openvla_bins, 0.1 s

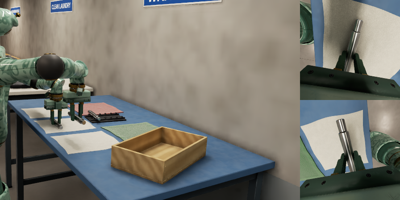R -327 78 1430, -6 98 19, -84 5 -55, 23. L -496 116 1701, -6 98 19, 84 -5 54, 23. Base. Camera 496, 6 -98 -20

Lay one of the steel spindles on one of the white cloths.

128 128 128 128 128 128 31 129 129 128 128 128 128 89 128 128 128
